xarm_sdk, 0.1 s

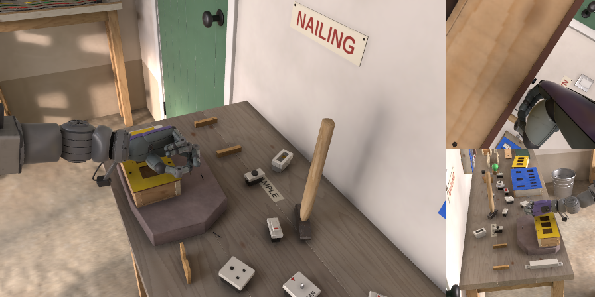R 749 -46 120, 50 -84 -19, 85 52 -4, 0, tips 17 43 103, 20 52 103, 5 58 114, -7 29 65, -17 31 57. Base. Camera 543 -547 601, 37 69 -62, 89 -45 3
arm.set_servo_cartesian([749.2, -45.7, 119.7, -168.1, 78.7, 132.9])
arm.set_gripper_position(0)
arm.move_thumb(17.3, 42.9, 102.8)
arm.move_index(20.1, 51.7, 102.6)
arm.move_middle(4.6, 57.7, 114.2)
arm.move_ring(-7.5, 29.2, 64.5)
arm.move_little(-16.6, 30.9, 57.0)
base.move(0.0, 0.0, 0.0)

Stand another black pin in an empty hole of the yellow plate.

arm.set_servo_cartesian([749.2, -45.4, 119.8, -168.1, 78.7, 132.9])
arm.move_thumb(19.7, 58.2, 91.4)
arm.move_index(23.0, 37.3, 90.2)
arm.move_middle(4.6, 60.7, 117.2)
arm.move_ring(-7.9, 28.5, 63.3)
arm.move_little(-15.8, 31.0, 57.8)
base.move(0.0, 0.1, 0.0)
